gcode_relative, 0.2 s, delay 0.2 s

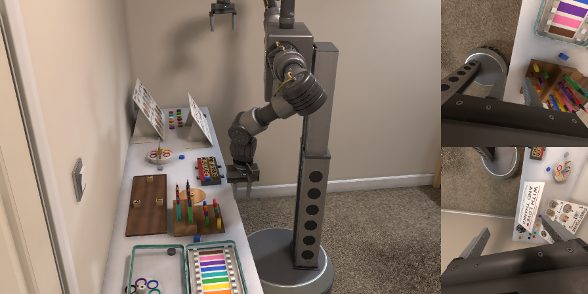R 342 -352 1389, 0 0 -100, 84 54 0, 110. L 210 517 941, 2 -12 -99, 98 19 0, 36. Base. Camera 177 1748 1706, 8 -90 -42, -100 -8 -1

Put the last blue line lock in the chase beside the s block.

T2 G91 G1 X36.8 Y22.2 Z-2.5 A-0.9 B-0.3 C-2.9 S35.7
